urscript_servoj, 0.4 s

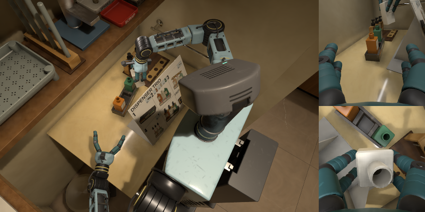R joints 76 63 -84 113 77 -77 92, 472 -238 224, 16 8 -98, 74 -67 7, 46, tips 19 -31 131, 19 32 131, -19 31 131, -19 -31 131. L joints 5 58 -50 104 -4 31 123, 408 97 165, 44 -90 -7, -89 -43 -13, 112, tips 19 66 131, 19 -66 131, -19 -66 131, -19 66 131. Torso joints 808. Base. Camera 85 240 1099, 20 -40 -90, -85 -52 4
servoj([1.3270, 1.1026, -1.4635, 1.9703, 1.3470, -1.3447, 1.6029]) # right
rq_move(150) # right
set_thumb([0.019, -0.031, 0.131]) # right
set_index([0.019, 0.032, 0.131]) # right
set_middle([-0.019, 0.031, 0.131]) # right
set_ring([-0.019, -0.031, 0.131]) # right
servoj([0.0825, 1.0134, -0.8719, 1.8192, -0.0620, 0.5338, 2.1391]) # left
rq_move(0) # left
set_thumb([0.019, 0.066, 0.131]) # left
set_index([0.019, -0.066, 0.131]) # left
set_middle([-0.019, -0.066, 0.131]) # left
set_ring([-0.019, 0.066, 0.131]) # left
set_torso([0.808])
set_base([0.000, 0.000, 0.0000])

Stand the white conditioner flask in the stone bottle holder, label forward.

servoj([1.3216, 1.0105, -1.4526, 1.9302, 1.4075, -1.2904, 1.2914]) # right
rq_move(185) # right
set_thumb([0.019, -0.023, 0.129]) # right
set_index([0.019, 0.019, 0.128]) # right
set_middle([-0.019, 0.019, 0.128]) # right
set_ring([-0.019, -0.019, 0.128]) # right
